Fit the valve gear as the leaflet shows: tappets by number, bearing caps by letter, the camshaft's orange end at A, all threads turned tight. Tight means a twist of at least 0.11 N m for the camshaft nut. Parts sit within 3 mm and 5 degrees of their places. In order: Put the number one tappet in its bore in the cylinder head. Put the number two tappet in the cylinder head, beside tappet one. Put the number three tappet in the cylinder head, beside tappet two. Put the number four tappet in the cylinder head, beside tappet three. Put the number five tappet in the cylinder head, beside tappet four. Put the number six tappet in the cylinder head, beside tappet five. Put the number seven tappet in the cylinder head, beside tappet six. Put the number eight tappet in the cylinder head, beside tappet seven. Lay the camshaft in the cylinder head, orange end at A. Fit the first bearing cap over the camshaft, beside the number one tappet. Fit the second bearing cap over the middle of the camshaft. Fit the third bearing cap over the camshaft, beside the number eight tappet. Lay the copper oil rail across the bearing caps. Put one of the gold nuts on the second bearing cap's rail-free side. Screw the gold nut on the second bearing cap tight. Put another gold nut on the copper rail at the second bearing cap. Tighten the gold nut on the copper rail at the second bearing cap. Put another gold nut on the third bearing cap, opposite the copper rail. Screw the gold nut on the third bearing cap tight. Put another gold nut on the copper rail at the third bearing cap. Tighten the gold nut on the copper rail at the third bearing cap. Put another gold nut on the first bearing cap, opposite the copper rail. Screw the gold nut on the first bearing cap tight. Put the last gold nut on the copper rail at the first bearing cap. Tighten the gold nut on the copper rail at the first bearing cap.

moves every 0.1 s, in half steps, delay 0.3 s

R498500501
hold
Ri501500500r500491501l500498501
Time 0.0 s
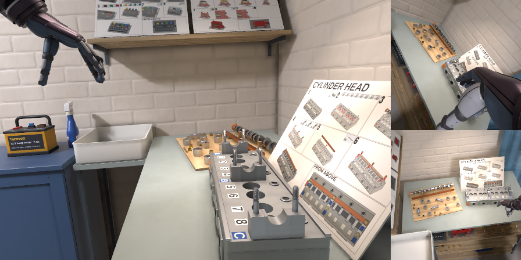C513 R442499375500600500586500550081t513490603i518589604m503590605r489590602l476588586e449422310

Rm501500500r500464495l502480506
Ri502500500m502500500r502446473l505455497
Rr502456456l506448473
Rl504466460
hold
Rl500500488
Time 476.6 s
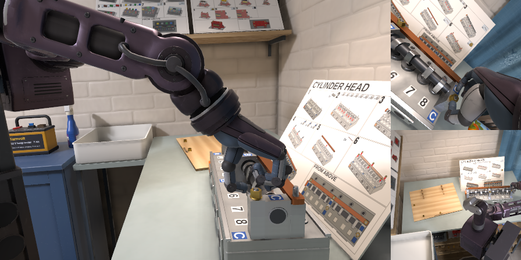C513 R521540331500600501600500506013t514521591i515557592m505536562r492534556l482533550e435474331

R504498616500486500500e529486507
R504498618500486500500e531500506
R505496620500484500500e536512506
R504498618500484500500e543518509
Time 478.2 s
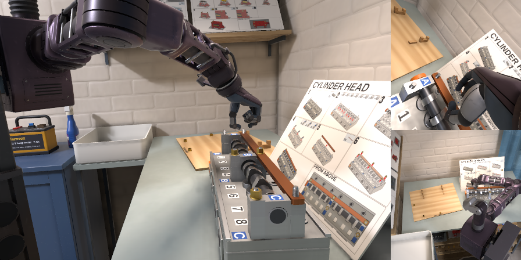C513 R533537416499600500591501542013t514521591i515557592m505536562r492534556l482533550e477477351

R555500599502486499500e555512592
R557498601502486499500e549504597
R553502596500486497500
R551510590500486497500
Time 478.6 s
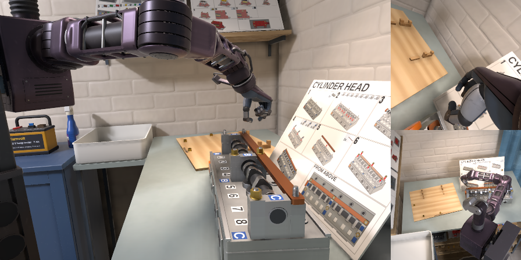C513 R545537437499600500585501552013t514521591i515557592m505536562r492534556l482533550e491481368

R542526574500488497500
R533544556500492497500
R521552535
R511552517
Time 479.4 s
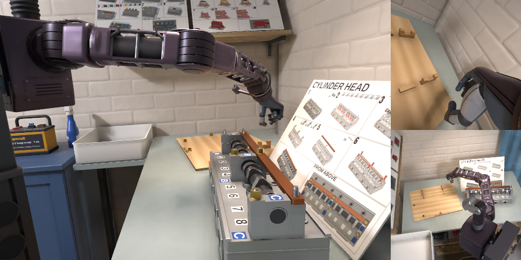C513 R561548466500600500577500563013t514521591i515557592m505536562r492534556l482533550e501488401

R496500498
hold
hold
hold
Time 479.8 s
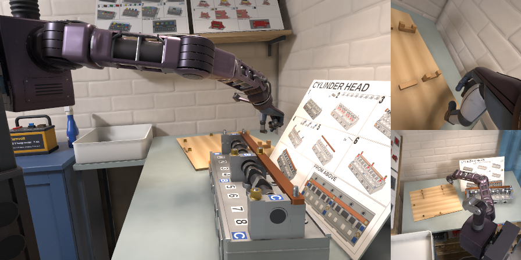C513 R562553466500600500577500563013t514521591i515557592m505536562r492534556l482533550e501490403

hold
R496498498
hold
R496498498
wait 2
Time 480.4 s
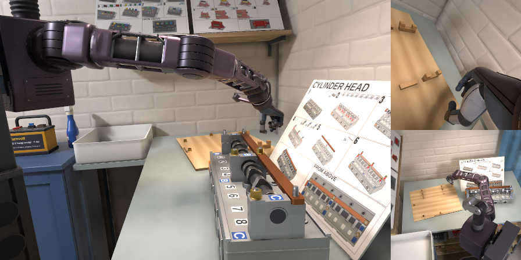C513 R562553466500600500578500563013t514521591i515557592m505536562r492534556l482533550e501490402

B500500501
B500500509
B500500522
B500500536
B500500549
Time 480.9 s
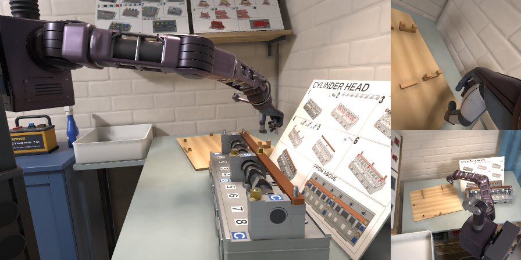C513 R561553466500600500577500563013t514521591i515557592m505536562r492534556l482533550e501490402

B500500560
B499500568
B499500571
B500500572
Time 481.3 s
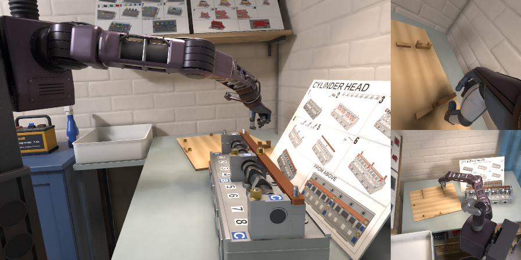C513 R554553488500600500569500572013t514521591i515557592m505536562r492534556l482533550e502490414

B500500570
B500500564
B500500555
B500500543
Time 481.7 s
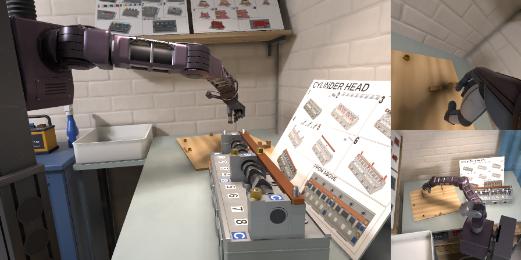C513 R536553523500600500552500586013t514521591i515557592m505536562r492534556l482533550e500490440

B500500530
B500500515
hold
hold
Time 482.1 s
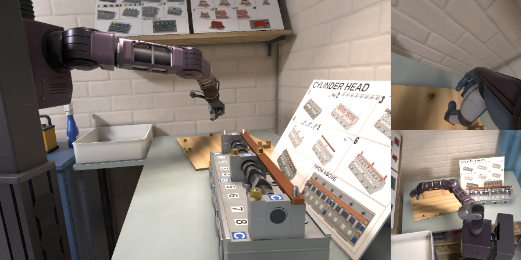C513 R518553546500600500538500592013t514521591i515557592m505536562r492534556l482533550e495490459

hold
R497498500500498500500
hold
R499498498500500500500
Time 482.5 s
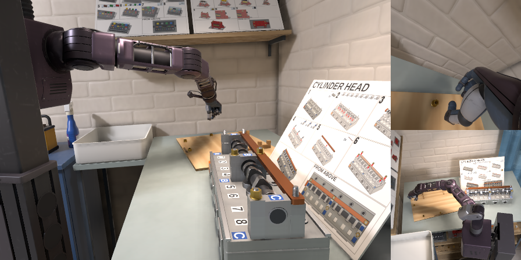C513 R516553548500600500537500593013t514521591i515557592m505536562r492534556l482533550e494490462

hold
hold
R496498498
hold
R497500500
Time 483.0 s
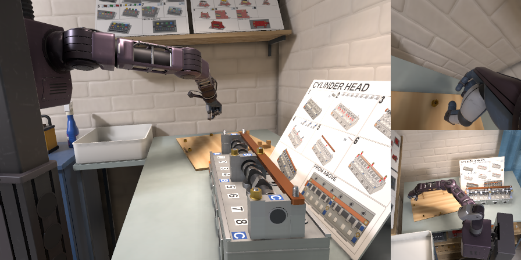C513 R516553548500600500536500593013t514521591i515557592m505536562r492534556l482533550e494490463

R494508505
R491518508500498500500
R491526505
R496530501
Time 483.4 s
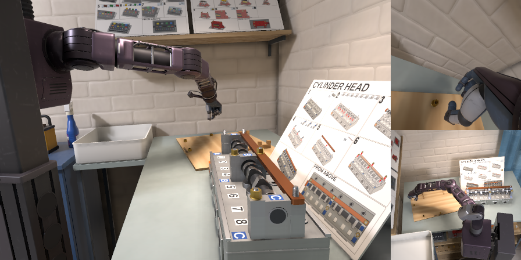C513 R516553548500600500536500593013t514521591i515557592m505536562r492534556l482533550e494490463

R496532498
R499532498
R497530500
R497528500
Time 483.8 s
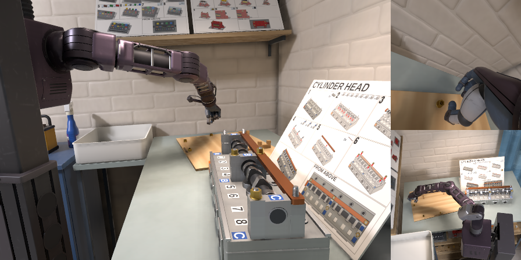C513 R515559549500600500536500593013t514521591i515557592m505536562r492534556l482533550e493493465

R497520497
R497512497
hold
hold
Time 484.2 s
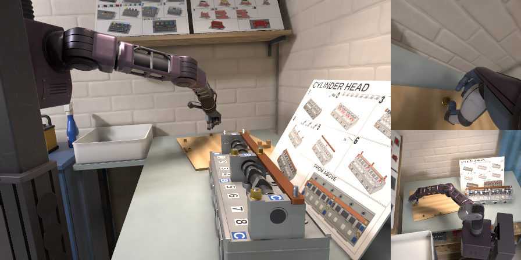C513 R515566549500600500536500593013t514521591i515557592m505536562r492534556l482533550e491497467

R497498500
R497504500
R497512500
R496522498
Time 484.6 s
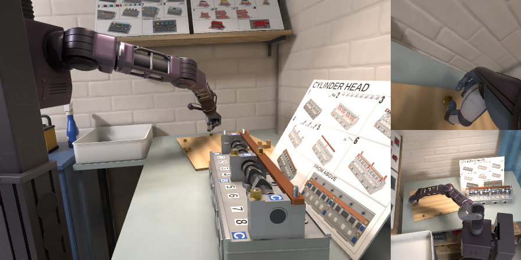C513 R515567549500600500536500593013t514521591i515557592m505536562r492534556l482533550e490498467

R497524497
R497520500
R499512498
hold
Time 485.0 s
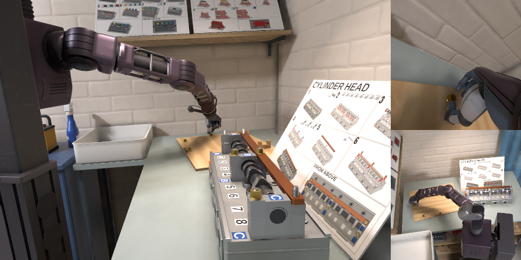C513 R515570549500600500536500593013t514521591i515557592m505536562r492534556l482533550e489499468

hold
hold
Rt500505500i500495500
hold
Ri500495500
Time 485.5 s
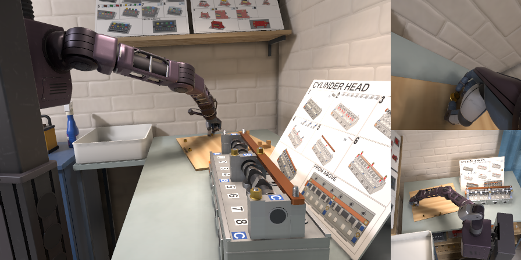C513 R515573549500600500536500593013t514521591i515557592m505536562r492534556l482533550e488501469

Rt500502500i500495500
Ri500495500
Rt500498500i501495500
Rt500499499i500499499
